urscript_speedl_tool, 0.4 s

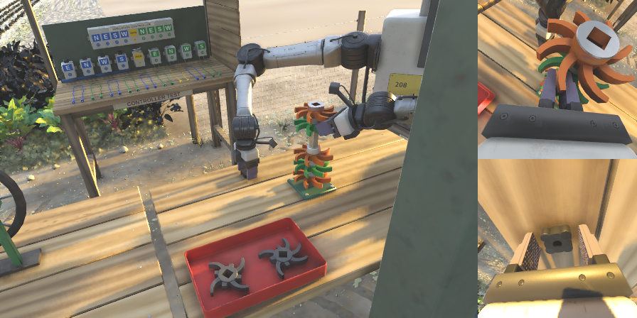R -13 672 1010, 0 100 0, 44 0 -90, 62. L 213 446 873, -67 50 55, 63 -1 78, 9. Base. Camera 1491, -3 52 85, 100 7 0

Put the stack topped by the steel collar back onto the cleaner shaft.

speedl(in_tool([0.001, 0.000, 0.003, 0.00, 0.00, 0.00]), a=5) # right
rq_move(88) # right
speedl(in_tool([-0.055, 0.001, 0.032, 0.00, 0.00, 0.00]), a=5) # left
rq_move(255) # left
set_base([0.000, 0.000, 0.000])
